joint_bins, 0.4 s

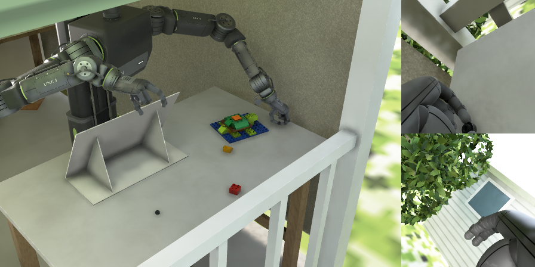R joints 127 98 -103 128 79 -48 23, 469 -341 414, 48 13 -87, 84 22 50, 69, tips 13 -1 104, 20 80 105, 5 80 105, -8 34 55, -18 33 50. L joints 73 54 -108 79 41 -36 74, 590 364 17, 0 0 -100, -97 -25 0, 5, tips 15 -26 90, 15 -50 91, 6 -37 55, -8 -34 50, -18 -34 45. Torso joints 763. Base. Camera 1177 -1262 1077, -43 72 -55, 86 51 0

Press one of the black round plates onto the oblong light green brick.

128 128 128 128 127 129 128 218 128 128 128 128 128 128 128 128 128 128 128 128 128 128 128 150 171 128 210 115 87 143 0 128 128 128 128 128 128 128 128 128 127 127 127 128 127 127 129 128 128 128
